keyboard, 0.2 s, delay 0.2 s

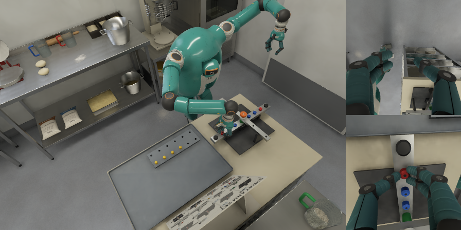R 182 1014 697, -7 99 9, -54 -11 84, 9, tips 0 -13 145, 12 14 146, -12 12 146. L 581 878 1235, 0 100 -1, 54 -1 -84, 40, tips 0 29 146, 12 -29 146, -12 -28 146. Base. Camera 1099, -8 76 64, 99 10 0

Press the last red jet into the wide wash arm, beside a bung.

R> z8 thumb 0 -1 0 index 0 1 0 middle 0 1 0
